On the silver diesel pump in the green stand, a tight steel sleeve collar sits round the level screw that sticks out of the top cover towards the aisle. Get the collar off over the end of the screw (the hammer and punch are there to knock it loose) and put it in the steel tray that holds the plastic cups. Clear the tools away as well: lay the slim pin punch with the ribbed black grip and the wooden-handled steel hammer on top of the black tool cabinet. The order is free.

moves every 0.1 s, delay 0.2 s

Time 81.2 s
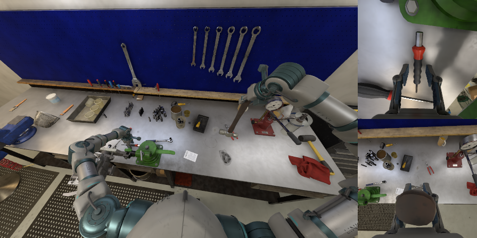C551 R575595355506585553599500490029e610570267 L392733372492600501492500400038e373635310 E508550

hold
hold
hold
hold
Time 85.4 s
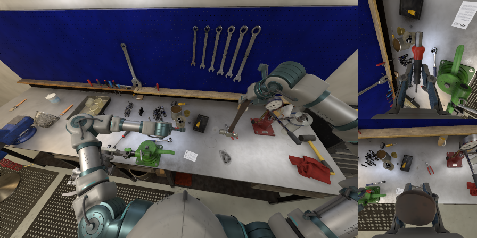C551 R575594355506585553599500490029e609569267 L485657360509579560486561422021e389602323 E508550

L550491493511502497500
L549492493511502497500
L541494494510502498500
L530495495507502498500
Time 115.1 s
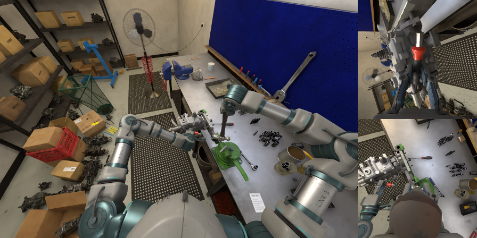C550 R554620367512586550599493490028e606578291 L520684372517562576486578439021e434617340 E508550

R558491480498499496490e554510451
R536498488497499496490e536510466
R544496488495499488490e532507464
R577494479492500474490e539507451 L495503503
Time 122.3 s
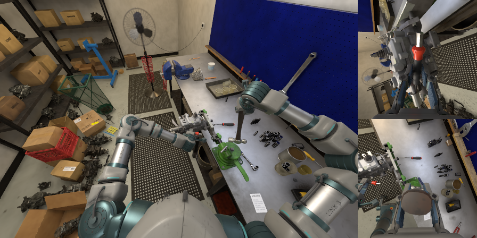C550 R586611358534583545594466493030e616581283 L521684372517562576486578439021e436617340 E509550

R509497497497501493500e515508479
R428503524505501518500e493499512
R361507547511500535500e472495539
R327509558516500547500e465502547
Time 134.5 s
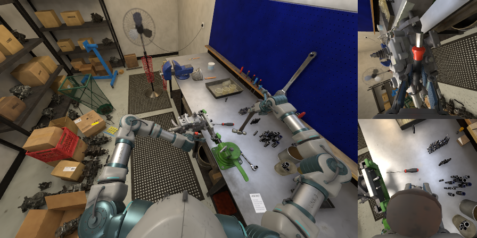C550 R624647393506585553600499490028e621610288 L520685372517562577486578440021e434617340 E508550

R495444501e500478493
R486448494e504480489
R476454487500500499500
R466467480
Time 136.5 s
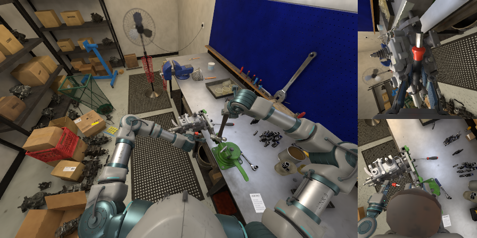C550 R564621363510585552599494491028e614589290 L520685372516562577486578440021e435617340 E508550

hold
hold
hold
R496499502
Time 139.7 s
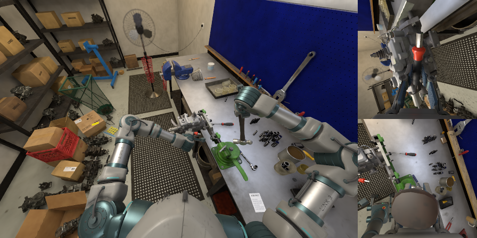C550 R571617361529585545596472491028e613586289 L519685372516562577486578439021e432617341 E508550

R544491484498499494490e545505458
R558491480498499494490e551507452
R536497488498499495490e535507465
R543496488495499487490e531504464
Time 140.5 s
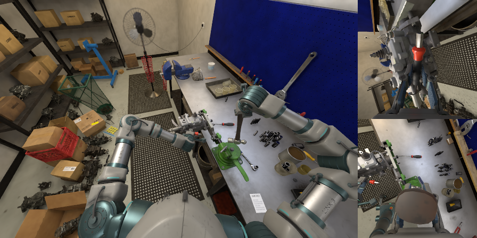C550 R586615357534583544594466492029e618588285 L520685371517562576486578439021e435617340 E508550

R509498497496501494500
R428503526505501517500
R362508548512500534500e471497542
R327510558516500547500e463504549
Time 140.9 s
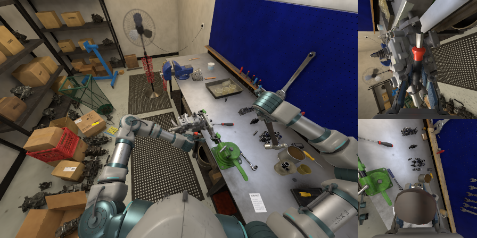C550 R604614351554576537582444496029e622589277 L519685373516562577486578440021e432617341 E508550

R342507552516500547500e472514537
R444498518508499521500e511513496
R544492484499498494490e546505457
R559492480497499494490e552507452
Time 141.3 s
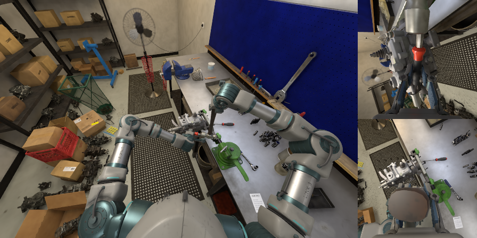C550 R545618369505585553599501489034e604589300 L520685371517562576485578439021e434617339 E508550

R536497489497499496490e535507466
R542496489495499488490e532504464
R575493479492500474490e540504451
R603490467488500462500e542505442
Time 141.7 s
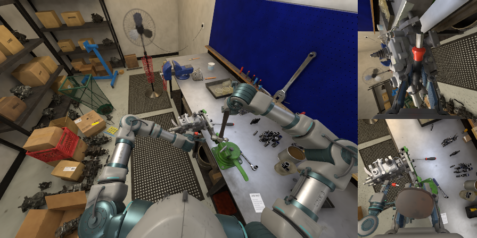C550 R565616363514585550599489491029e611589293 L519685372516562577486578439021e434617341 E508550

R605489465486500460500e539510442
R567493477490501474500e529511455
R510498497497501494500e514504476
R428503526505501518500e491490509
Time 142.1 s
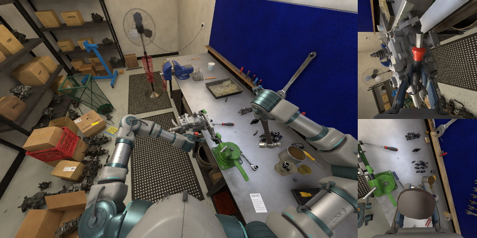C550 R607612350557573538580440497029e623589278 L520685372517562577486578440021e434617340 E508550

R361508548512500535500e470489539
R327509558516500546500e463501549
R343507551515500546500e473514537
R445499517507499521500e511513496
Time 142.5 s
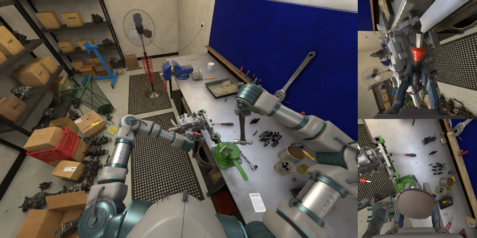C550 R571615361528585545596473491029e612584288 L518685372516562577486578439021e432617341 E508550

R544492485498498495490e546507458
R559491481498499495490e553509452
R536498489498499496490e535508466
R543496488495499488490e532504464
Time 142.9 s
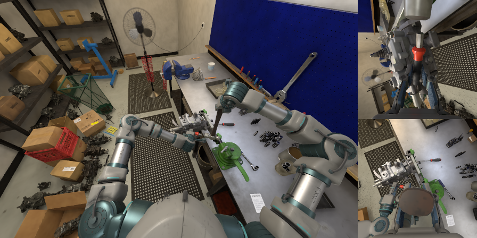C550 R560614365512585551599493489030e609586295 L521685371518562576486578439021e436617340 E509550

R576493478491500475490e539503451
R603491468488500462500e542507443
R605490465487500459500e539512443
R567493477490501474500e529512457
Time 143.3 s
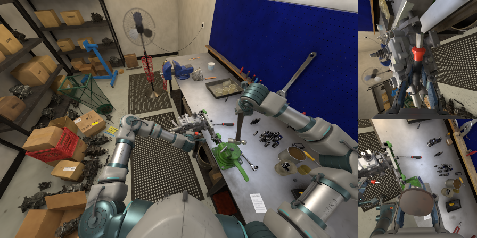C550 R585613357534583545594466493029e617586285 L520685371517562576486578439021e435617340 E508550

R510498496496501494500e515508478
R429503526505501518500e492499513
R362508548512500534500e471496542
R327509558516500547500e463504550
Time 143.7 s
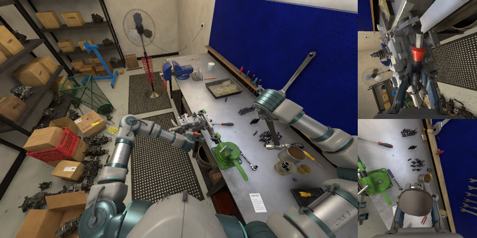C550 R604611351554576537582443496029e622587276 L519685373516562577486578439021e432617341 E508550

R343507552516500547500e472515538
R445499518507499522500e511513496
R545492485498498494490e547506458
R559491480498499494490e553507452
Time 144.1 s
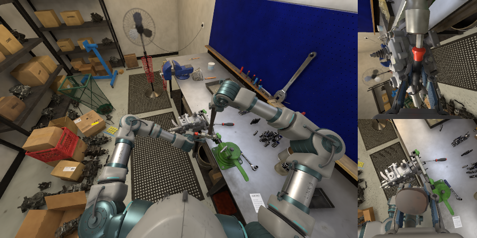C550 R545616369505585553599500489034e603587300 L520685371517562576485578440021e434617339 E508550

R529498490499500498490
R501500501499499501490
R494499505499500501490
hold
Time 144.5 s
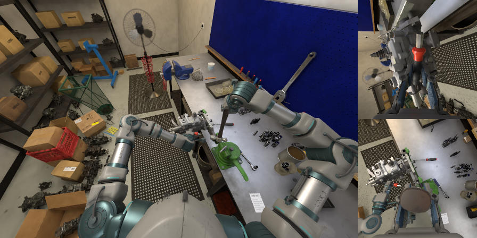C550 R562613364511585551599492490030e610587293 L519685372516562577486578439021e433617341 E508550

hold
R498499501500500499500
R499499501
hold
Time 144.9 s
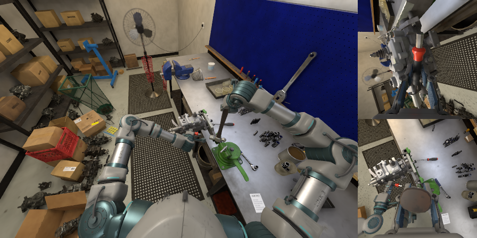C550 R561613364511585551599493490030e611587293 L520685372517562576486578439021e434617340 E508550

hold
hold
R539495492496500486500
R583492480491500472500
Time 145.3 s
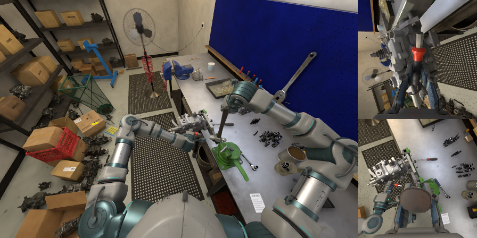C550 R562613364511585551599493490030e611587293 L520685372517562576486578439021e434617340 E508550

R611490469487500459500e541504445
R607490467486500459500e538507444
R566493478490500473500e529509456
R509497497496501494500e514504477
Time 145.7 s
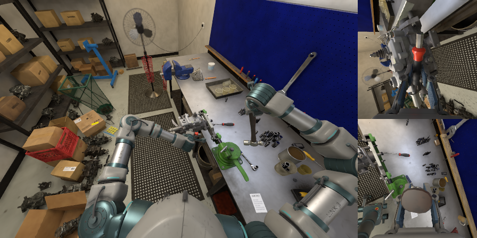C550 R598610355547578541587451494030e619587283 L520685372517562576486578439021e435617340 E508550

R428502525505501518500e490491510
R361507547512500535500e470489537
R327509558516500546500e464501546
R343508552515500547500e473514536
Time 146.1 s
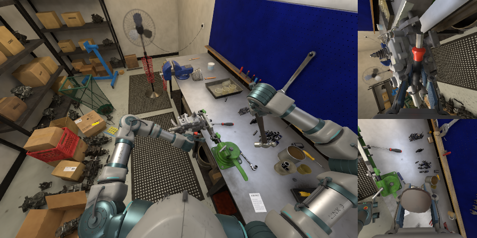C550 R589611357543581540589455493030e616584282 L518685373516562577486578439021e432617341 E508550

R445500518507499521500e512513496
R544492485499498495490e548506458
R559490480498499495490
R536497488497500496490
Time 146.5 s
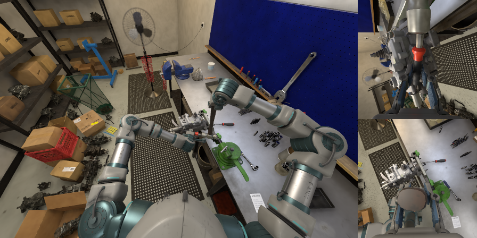C550 R551613369509585552599496490030e602584299 L521685371518562576486578439021e436617339 E509550

R543496488495499487490
R577493479491500474490
R604490468488500462500e543506443
R606490465487500460500e540509442
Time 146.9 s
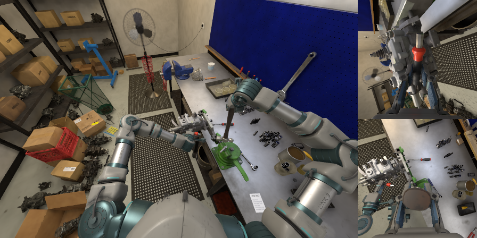C550 R574611362522585548597479491030e612584290 L520685372516562577486578439021e435617340 E508550

R568493477490501473500e530511457
R511498496496501493500e516508478
R429503525505500517500e493499512 L495502503
R362508548512500535500e472496539
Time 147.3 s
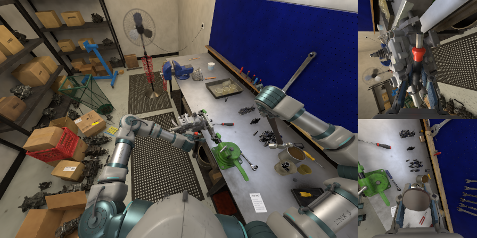C550 R608608351558573536579439497030e621585277 L519685372516562577486578440020e433617341 E508550

R328509558516500546500e463504548
R343507551515500546500e472515537
R445499517507499520500e510512497
R544492485499499495490e547505459
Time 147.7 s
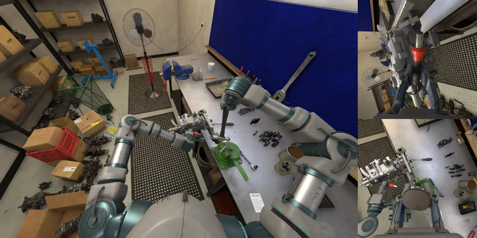C550 R553612368511586550599493490030e606583295 L519685372517562576486578439020e433617340 E508550

R560491480498499495490e554508454
R537497489497499496490e536508467
R544496488495499488490e532504465
R577493479492500475490e541505452
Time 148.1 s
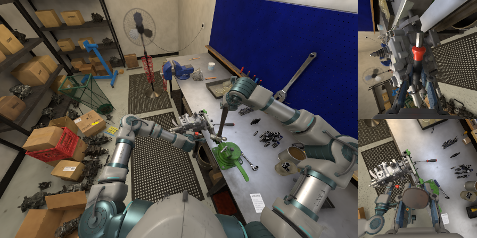C550 R562610365513585551599491490030e609585294 L520685372516562577486578440018e435617341 E508550

R604490468488500462500e543506444
R607490465486501459500e540510444
R569493476490501473500e530511457
R511498496497501493500e515504476
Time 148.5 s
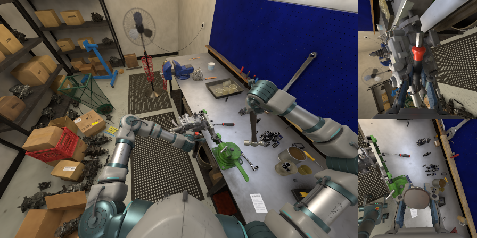C550 R597607355547578541587451495030e619584282 L520685372517562576486578439018e435617340 E508550

R429504525505501518500e491491508
R362508548512500535500e470489537
R327509558516500546500e463500547
R343507552515500545500e472512536
